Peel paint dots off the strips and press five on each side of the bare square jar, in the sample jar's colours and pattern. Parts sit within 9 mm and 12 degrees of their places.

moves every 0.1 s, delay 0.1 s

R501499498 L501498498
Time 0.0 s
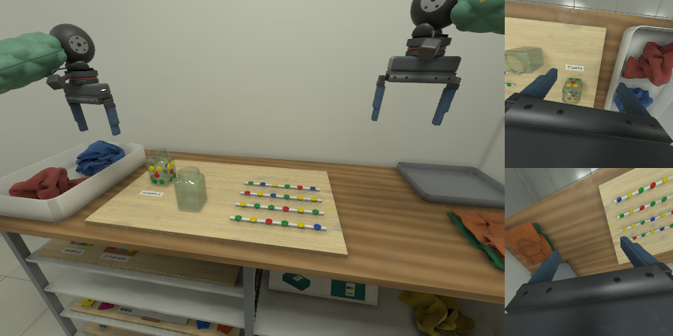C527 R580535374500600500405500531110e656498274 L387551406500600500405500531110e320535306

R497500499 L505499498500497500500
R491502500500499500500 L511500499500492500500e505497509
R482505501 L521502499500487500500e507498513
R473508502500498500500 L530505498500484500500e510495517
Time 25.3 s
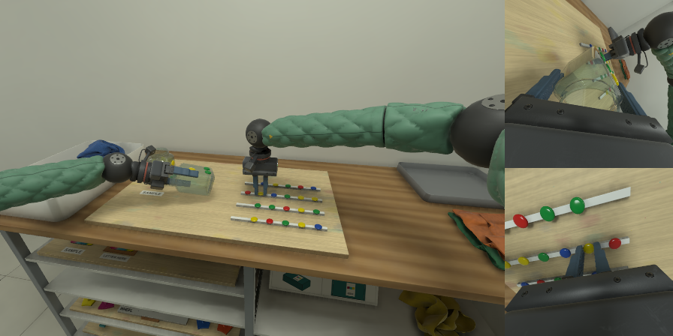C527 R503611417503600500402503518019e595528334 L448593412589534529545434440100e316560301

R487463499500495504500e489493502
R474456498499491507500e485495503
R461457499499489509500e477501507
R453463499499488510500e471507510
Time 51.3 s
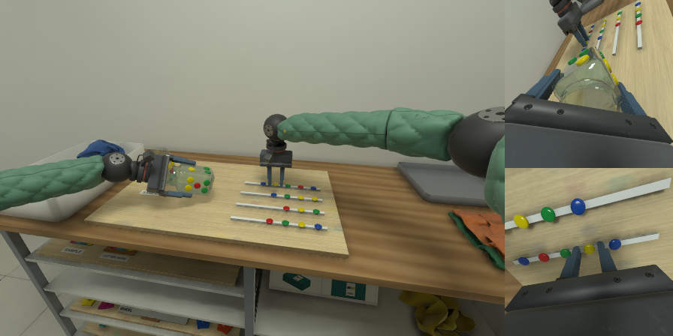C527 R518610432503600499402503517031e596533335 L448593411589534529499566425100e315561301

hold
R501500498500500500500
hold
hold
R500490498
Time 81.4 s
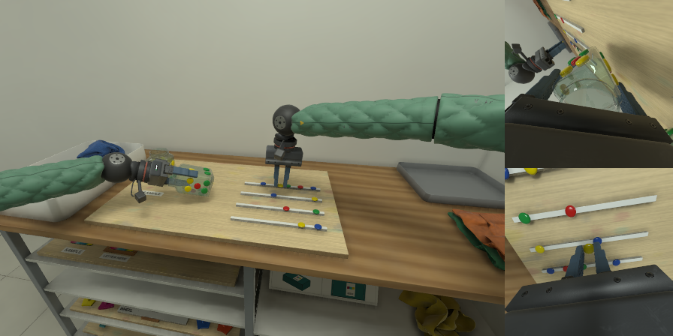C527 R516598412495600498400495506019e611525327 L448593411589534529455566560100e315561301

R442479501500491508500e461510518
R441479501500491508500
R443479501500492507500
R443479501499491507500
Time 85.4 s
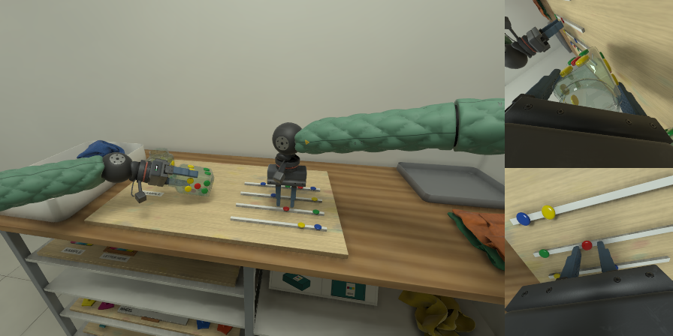C527 R522609396503600499402503518031e619522322 L448593411589534529455566560100e315561301

hold
hold
R501500499500500500469
hold
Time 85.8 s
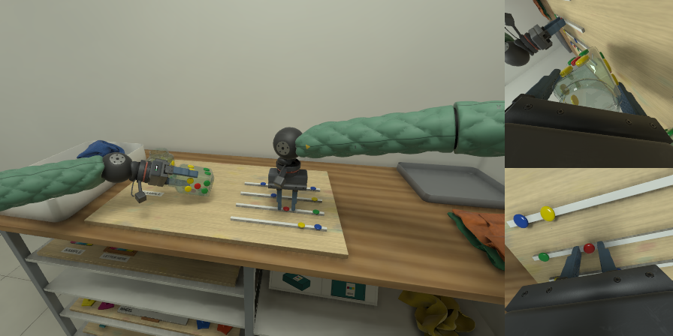C527 R523611396503600500402503518031e619523322 L448593412589534529455566560100e315561301

hold
hold
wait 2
R501491499
R500482499499502500500
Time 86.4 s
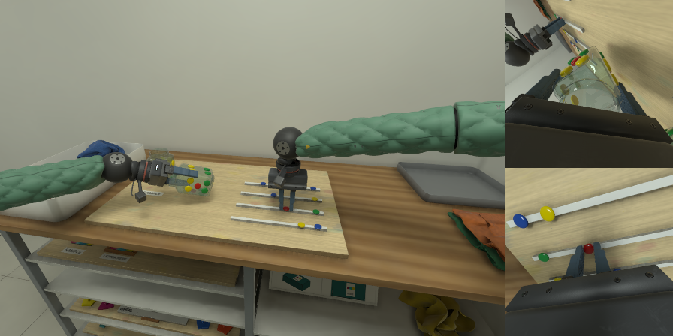C527 R523611396503600499402503518019e619523322 L448593412589534529455566560100e315561301

R495467500498507502500
R489460501497512503500
R479458503496516504500e481489506
R470465506496517504500e472491511
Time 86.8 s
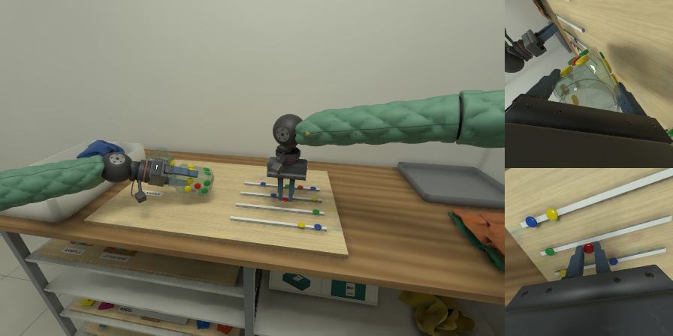C527 R520598396500600496404502529019e617517322 L448593411589534529455566560100e315561301

R460473510496518505500e465496516
R455481512496518505500
R454485512496518505500
R453486512496518505500
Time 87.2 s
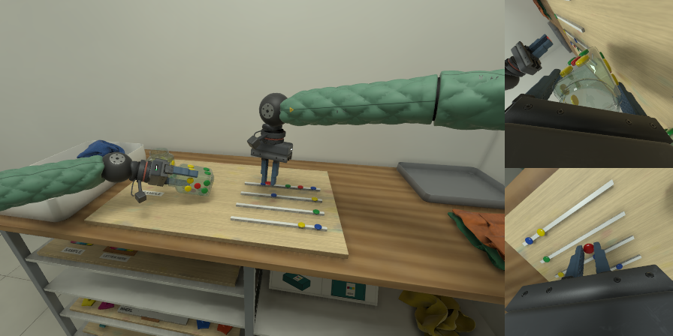C527 R506589400493599491413499550019e607515326 L448593412589534529455566560100e315561301

R454485512496518505500e458506517
R453486512496518505500e456505516
R453486512496518504500
R453486512496518504500
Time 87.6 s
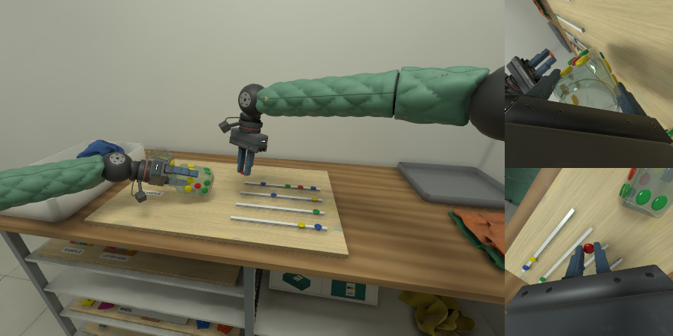C527 R487584406484598488429498570019e592515331 L448593411589534529455566560100e315561301

R453485511496518505500
R454486511497518505500
R458492508497518505500e462508509
R463500505496517505500e466509508
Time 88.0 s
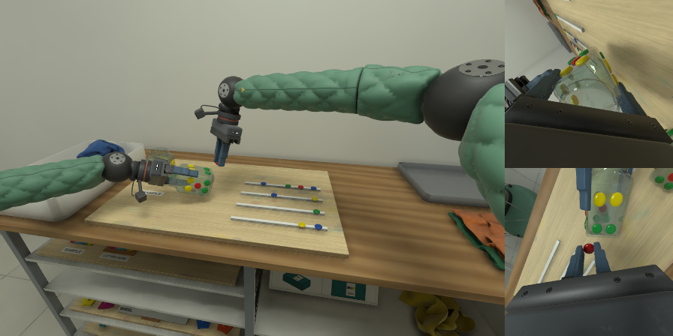C527 R465578412474596487452499588019e574516336 L448593411589534529455566560100e316561301

R473510502497514504500e475514508
R481517499498509503500
R490516497499505502500
R495511497
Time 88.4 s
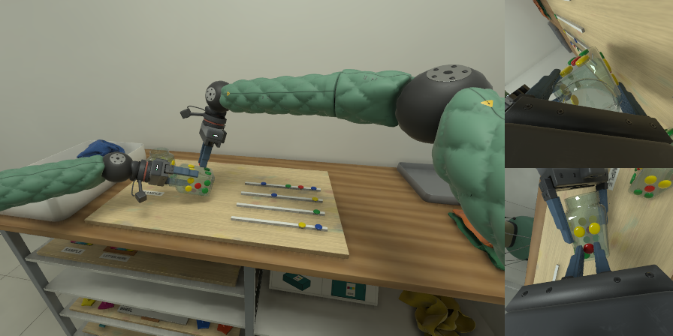C527 R454583413467594488468501595019e569520337 L448593411589534529455566560100e316561301

R499504498
hold
R500500498
hold
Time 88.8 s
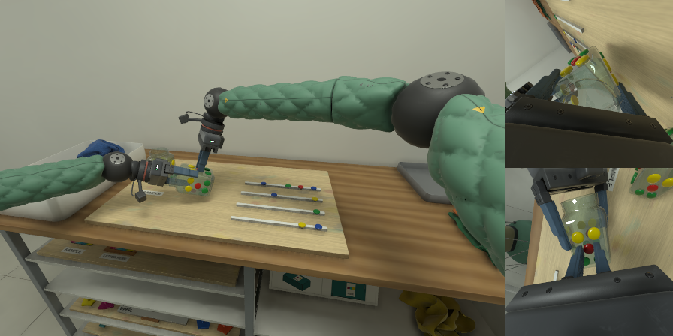C527 R453585413467594488469501595019e569520338 L448593411589535529455566560100e316561301

R500500498501500500510
R500500498501500500508
hold
hold
R501498499
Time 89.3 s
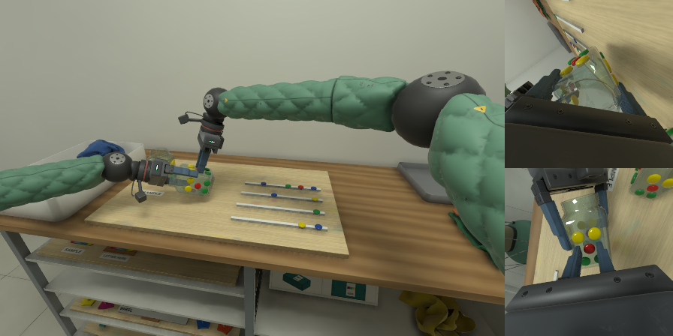C527 R453585412467594489469501595027e569520338 L448593411589535529455566560100e316561301

R504490500500499500500
R509482501501498499500 L501496498502501500500
R520478503502493498500 L501497498511504503500
R531481506503487497504 L501497498522508506500
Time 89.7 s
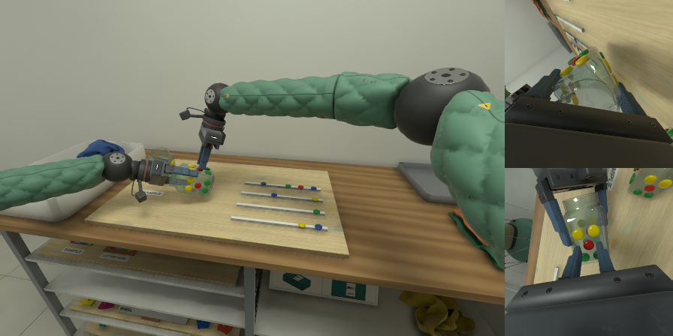C527 R455581413468594488467500594027e570519337 L448593411589534528455565562100e316561301

R542494508504482496500 L501498498534513510500
R550506510505481495500e513509501 L500498499542516514500
R555512511505480495500e516510501 L500498499547518516500
R557512511505480495500 L501497499549518515500
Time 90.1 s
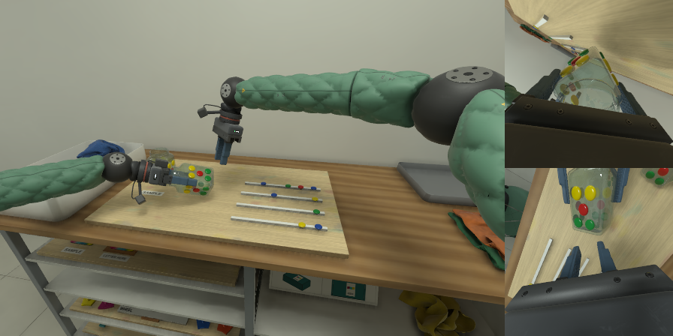C527 R476581418478597487442497581031e579519336 L448593411589535528467509594100e316561301

R556511510505481495500 L501496498548518515500
R557512511505481495500 L500497498547518515500
R557511511505480495500 L500497498540515513500
R555512511505480495500e515509499 L501497499530511509500
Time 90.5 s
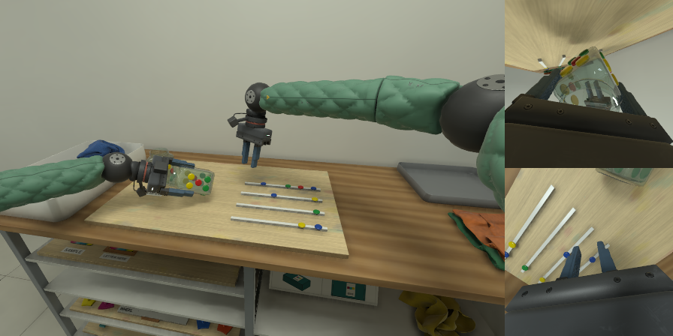C527 R498587423488599489422497562031e591522334 L448593411589534529494446584100e315561301

R557511512505481494500 L501497499517506505500
R555512511505481495500
R550521510505481495500 L500497498501501500500
R543530509505481495500
